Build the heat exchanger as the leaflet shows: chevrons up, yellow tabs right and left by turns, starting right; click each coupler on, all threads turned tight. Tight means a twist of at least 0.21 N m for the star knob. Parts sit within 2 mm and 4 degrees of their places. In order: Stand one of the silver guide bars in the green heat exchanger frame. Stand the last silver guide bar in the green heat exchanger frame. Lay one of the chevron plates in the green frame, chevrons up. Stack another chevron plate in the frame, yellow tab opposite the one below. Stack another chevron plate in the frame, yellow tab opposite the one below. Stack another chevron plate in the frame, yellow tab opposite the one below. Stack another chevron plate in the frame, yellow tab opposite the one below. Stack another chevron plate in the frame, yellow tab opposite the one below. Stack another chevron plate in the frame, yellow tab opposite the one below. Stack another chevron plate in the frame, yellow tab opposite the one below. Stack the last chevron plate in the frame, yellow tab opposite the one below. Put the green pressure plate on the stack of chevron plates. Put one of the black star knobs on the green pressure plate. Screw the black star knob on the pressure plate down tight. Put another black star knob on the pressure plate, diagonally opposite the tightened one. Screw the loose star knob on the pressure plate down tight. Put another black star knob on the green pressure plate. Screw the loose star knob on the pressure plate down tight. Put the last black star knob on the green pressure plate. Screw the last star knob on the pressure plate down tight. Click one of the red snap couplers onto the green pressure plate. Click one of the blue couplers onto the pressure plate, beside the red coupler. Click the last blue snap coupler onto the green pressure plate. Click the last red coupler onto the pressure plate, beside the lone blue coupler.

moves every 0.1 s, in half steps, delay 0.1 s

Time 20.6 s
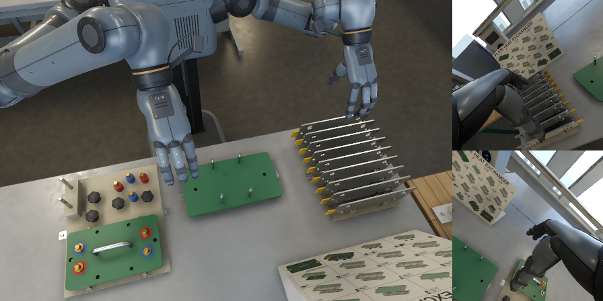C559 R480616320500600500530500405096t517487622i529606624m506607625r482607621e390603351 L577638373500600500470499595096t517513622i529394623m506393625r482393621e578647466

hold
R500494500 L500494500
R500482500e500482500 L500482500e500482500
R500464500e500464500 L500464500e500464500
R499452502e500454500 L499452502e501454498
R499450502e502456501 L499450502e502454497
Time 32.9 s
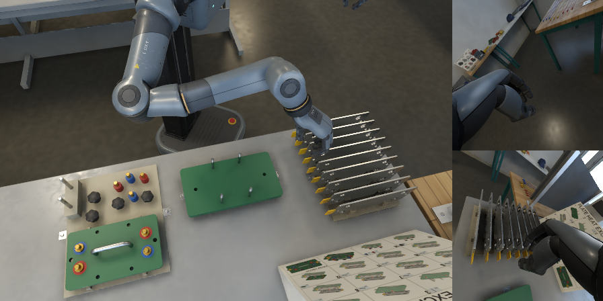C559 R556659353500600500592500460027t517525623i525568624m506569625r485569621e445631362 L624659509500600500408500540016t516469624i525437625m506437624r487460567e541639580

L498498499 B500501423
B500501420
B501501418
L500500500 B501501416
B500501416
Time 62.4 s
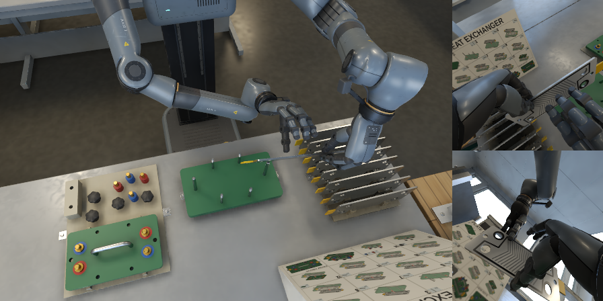C559 R546645344525529408523405477096t517487622i529606623m506607624r482607621e440640393 L561643334467589532492463593000t517460623i524446626m506446624r486457557e577619427

hold
Li498520491m500510496
hold
hold
hold
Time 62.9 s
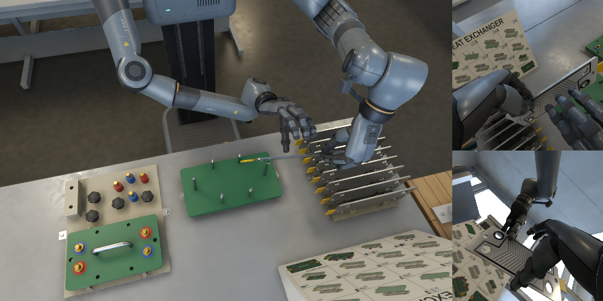C559 R546646344525529408523406476096t517487622i529606623m506607624r482607621e440640393 L561643334467589532492464593000t517460623i524446626m506446624r486457557e577619427

hold
hold
hold
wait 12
R503502492501504498500
R508506483503506500500
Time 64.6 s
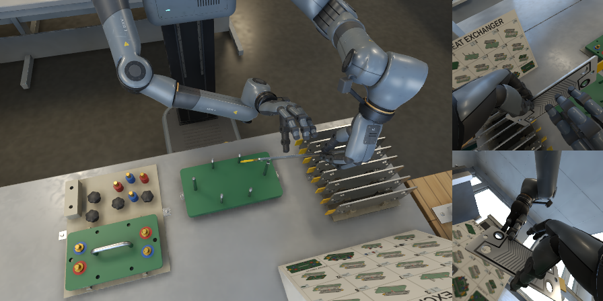C559 R546646344525529408523406476096t517487622i529606623m506607624r482607621e440640393 L561643334467589532492464593000t517460623i524446626m506446624r486457557e577619427

R511508476503508500500
R511510471503508500500
R510512473
R506512475501502498500
R502512481
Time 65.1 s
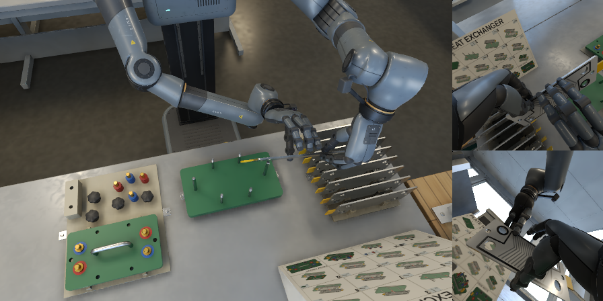C559 R548648337519531407521406473096t517487622i529606623m506607624r482607621e446639395 L561643334467589532492464593000t517460623i524446626m506446624r486457557e577619427

R501508486
hold
R501500498
hold
Rt500511502i499490502m500494501r500495500
hold
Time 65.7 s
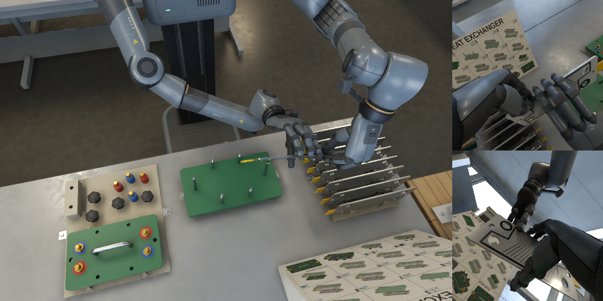C559 R549650334519531407520406473096t517487622i529606623m506607624r482607621e447639396 L561643334467589532492464593000t517460623i524446626m506446624r486457557e577619427

Rt500509501i499492501m500495500r500496500
Rt500500501i500499500m500496499r500496500
Rt500499500m500496499r500496500
Ri500500501m500495500r500496500 Lt504471486i498520490m500509495
Rt500506501i500495501m500499500r500501500
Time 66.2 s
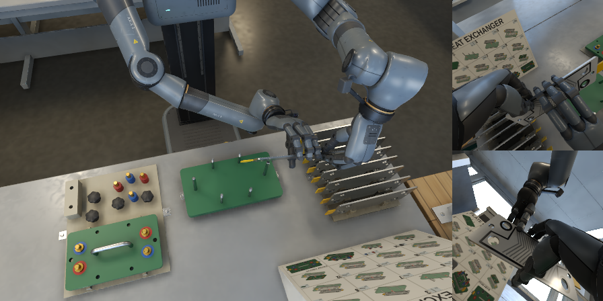C559 R549650334519531407520406473093t516491623i529601624m506599624r483600621e447639396 L561643334467589532492464593000t517460624i524446626m506446624r486457557e577619427

Rt501515504i499491502m500498501r500501500
Rt501522505i499488502m500497501r500499500
Rt501522505i499488502m500495501
Ri499487502m500494500r500497501
Rt500515502i499486502m500494500r500496501
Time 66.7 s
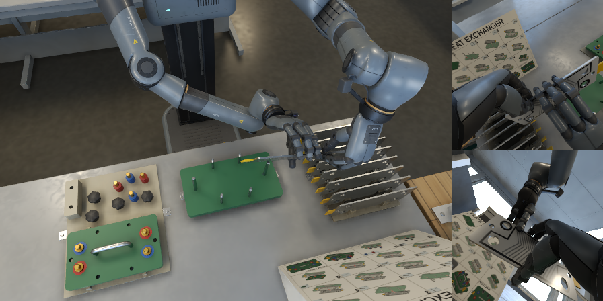C559 R549650334519531407520406473088t517495624i529601624m506599625r483601621e447639396 L561642334467589532492464593000t516460623i524446625m506446624r486457557e577619427

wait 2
L500498500
Lt502485494i499511496m500505498
Lt500499500i500501500m500501500
Lt500501500i500499500m500499500
Lt500501500i500499500m500498500
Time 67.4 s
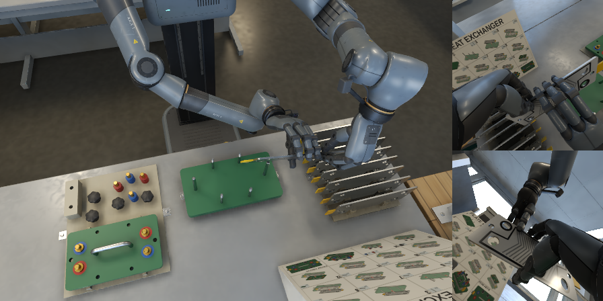C559 R549650334519531407520406473086t516496624i528599624m506598625r483600621e447639396 L561642334467589532492464593000t516462624i524445626m506445625r486457557e577619427

Lt500501499i500498499m500498499
Lt500502499i500498499m500497499
Lt500508499i501491499m500492500r500501504
Lt501507500i501493500m500494501r500501505
Lr500501505
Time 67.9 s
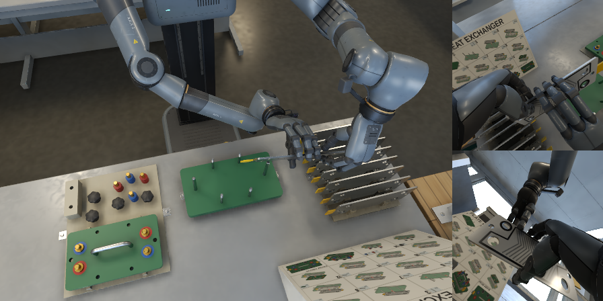C559 R549650334519531407520406473086t516496624i528599624m506597625r483600621e447639396 L561642334466589532492464593012t516467623i525438625m506439624r487458559e577619427

Li500499500r500501505
Li500501500r500501504
Lr500501504
L502492497
L508480493
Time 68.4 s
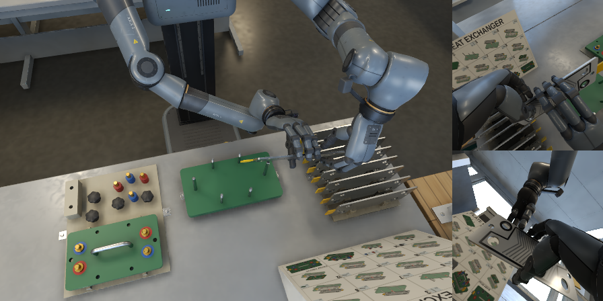C559 R549650334519531407520406473086t516496624i528599624m506597625r483600621e447639396 L561642334466589532492464593017t517470623i525437625m506437625r487459566e577619427

L518468496498498499500
L532462507495498496500
R496500502504500501500 L544478528490496493500
R490500500512500504500 L550510557486496489500
R482498497522502504500 L551534578482494487500
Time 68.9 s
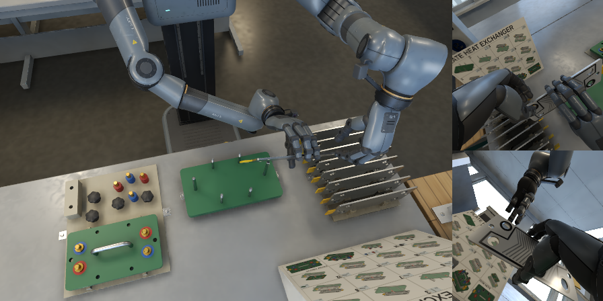C559 R548650334519534408521407470086t516496624i528599624m506597625r483600621e447639395 L569636336469591526489469594017t517470623i525437625m506437625r487460567e580616429

R475498494529504504500 L551540585482494487500
R470498493534502505500e467504491 L548540583484494488500
R469500492535502506500e468502489 L548540580483494490500
R470498490534504505500e475502494 L550542580483496490500
R472500491534504505500 L550544580484496488500
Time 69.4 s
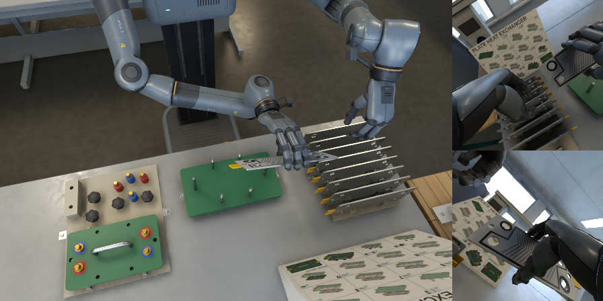C559 R541651333515559421524420445086t516496624i528599624m506597625r483600621e439641393 L583647357479597508480488597017t517470623i525437625m506437625r487460567e592627459

R472500491535502506500 L549544581484494488500
R472500491535502506500 L549544581484494488500e487526615
R467502491534504505500 L549550574484494488500
R463510490534504505500 L551562563487496490500t500499500
R460516487535502503500 L547566547492498494500
